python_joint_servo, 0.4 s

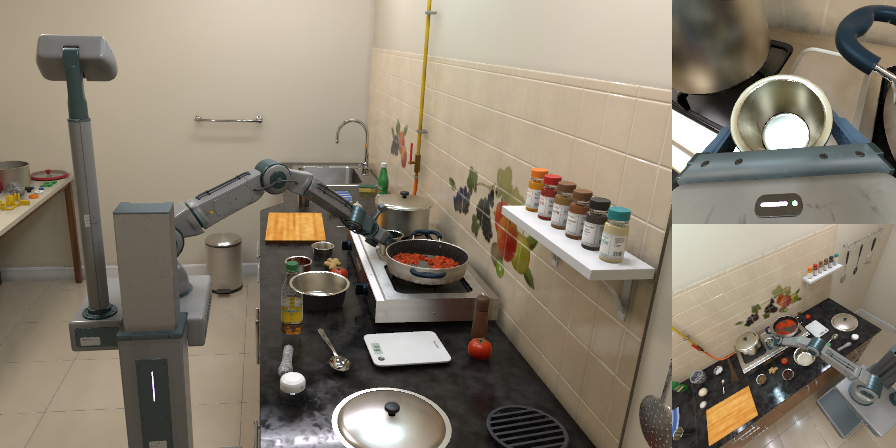R joints 68 61 0 65 67 5 110, 383 -768 127, 37 -70 -61, -89 -45 -1, 110. Torso joints 582. Base. Camera -1566 -272 861, 94 -14 -31, -14 -99 3
arm.servo_j([1.190, 1.059, -0.008, 1.132, 1.173, 0.094, 1.926])
arm.gripper.move(0.110)
torso.move(0.582)
base.move(0.000, 0.000, 0.000)

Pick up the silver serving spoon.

arm.servo_j([1.286, 0.958, 0.155, 1.277, 1.163, 0.007, 1.827])
